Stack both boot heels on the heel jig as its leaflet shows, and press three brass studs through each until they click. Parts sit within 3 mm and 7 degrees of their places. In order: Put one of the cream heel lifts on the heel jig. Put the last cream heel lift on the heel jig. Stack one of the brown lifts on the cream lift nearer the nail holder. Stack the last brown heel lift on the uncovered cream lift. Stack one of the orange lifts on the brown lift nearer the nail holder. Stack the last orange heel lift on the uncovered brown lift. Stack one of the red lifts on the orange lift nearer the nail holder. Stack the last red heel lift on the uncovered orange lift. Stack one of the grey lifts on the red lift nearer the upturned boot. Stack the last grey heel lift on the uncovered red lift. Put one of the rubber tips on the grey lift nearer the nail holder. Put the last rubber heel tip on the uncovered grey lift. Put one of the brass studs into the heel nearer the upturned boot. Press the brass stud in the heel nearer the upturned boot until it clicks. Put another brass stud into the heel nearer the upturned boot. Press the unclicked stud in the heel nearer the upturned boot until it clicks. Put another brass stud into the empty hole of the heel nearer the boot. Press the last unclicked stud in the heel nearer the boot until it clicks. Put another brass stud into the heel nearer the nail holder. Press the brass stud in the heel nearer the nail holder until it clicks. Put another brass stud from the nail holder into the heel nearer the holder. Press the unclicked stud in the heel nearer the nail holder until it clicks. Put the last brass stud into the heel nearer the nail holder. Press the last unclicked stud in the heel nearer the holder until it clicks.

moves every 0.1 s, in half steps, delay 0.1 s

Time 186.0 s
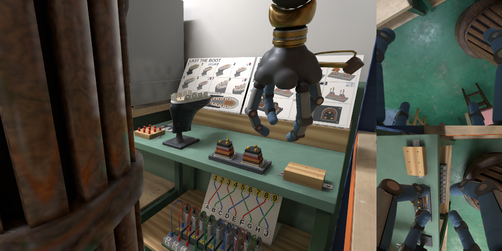C515 R556535373513597522402516488059t500461679i540500679m500540678r461500678e483458276 L389511451500600500596500471196t500610679i610500679m500390679r390500679e457468378

hold
hold
hold
hold
hold
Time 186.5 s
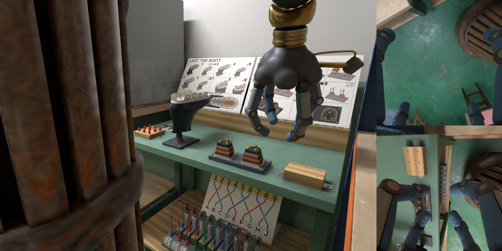C515 R556535373513597522402516488059t500461679i540500679m500540678r461500678e483458276 L389511451500600500596500471196t500610679i610500679m500390679r390500679e457468378

done
